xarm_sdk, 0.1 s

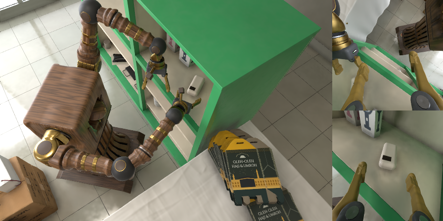R 561 173 59, 23 84 -50, 97 -26 1, 97. L 404 142 141, 2 -34 -94, -100 -8 1, 100. Camera 552 -466 1076, -7 47 -88, 98 19 2
right.set_servo_cartesian([561.3, 172.7, 59.0, 178.9, -60.2, 75.8])
right.set_gripper_position(827)
left.set_servo_cartesian([403.8, 141.6, 140.7, 179.5, -19.9, -85.4])
left.set_gripper_position(847)

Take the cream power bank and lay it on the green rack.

right.set_servo_cartesian([543.6, 123.7, 76.6, 180.1, -60.1, 75.0])
right.set_gripper_position(848)
left.set_servo_cartesian([403.7, 141.7, 141.2, 179.6, -19.9, -85.4])
left.set_gripper_position(844)
